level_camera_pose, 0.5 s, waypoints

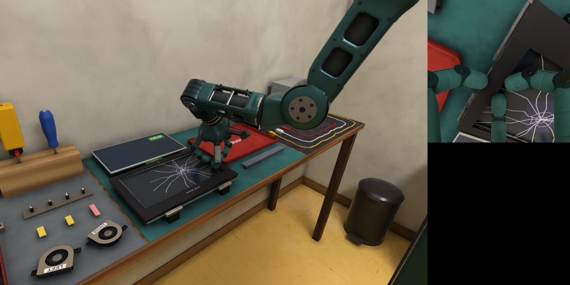R 22 416 682, 1 100 2, -75 2 -67, 23, tips 0 -24 136, 15 9 135, -15 9 135. Base. Camera 1269, 3 45 89, 100 -6 0
R506604420501600502425502433023t500500500i500500500m500500500 B500500500

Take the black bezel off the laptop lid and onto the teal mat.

R506601420501600502425502433007t500503498i497498499m503498499 B500500499
